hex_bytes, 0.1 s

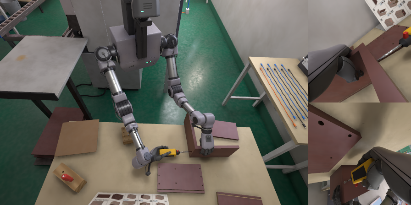R 135 1015 346, 100 -2 8, -4 79 61, 29, tips -11 26 119, 22 63 124, 5 77 125, -13 73 122, -32 66 109. L 341 987 370, 1 99 -15, 0 15 99, 11, tips 11 -35 123, 22 -61 125, 5 -61 125, -12 -62 122, -32 -64 109. Base. Camera 1855, 3 79 61, 100 -3 0

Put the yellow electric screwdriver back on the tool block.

8088007EE7FF7FE7CDD9B8008008008008008008008008008008008008008008007F58077FF800800800FF0800800800800800800800800800800800800800800800800800800
